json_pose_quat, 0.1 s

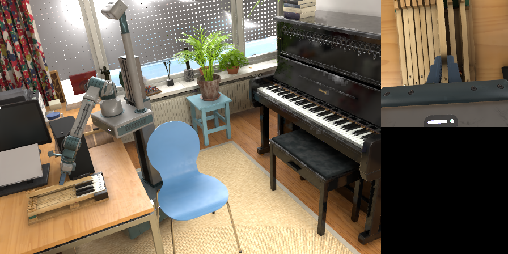R 606 411 107, 45 -16 -88, -34 -94 -1, 10. Base. Camera 937 1998 1039, -55 -71 -44, -75 65 -12
{"arm": {"position": [0.606, 0.411, 0.107], "rotation": [0.040, 0.954, -0.165, 0.245], "gripper": 0.010}, "base": [0.000, 0.000, 0.000]}

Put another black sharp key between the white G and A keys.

{"arm": {"position": [0.603, 0.403, 0.103], "gripper": 0.000}}
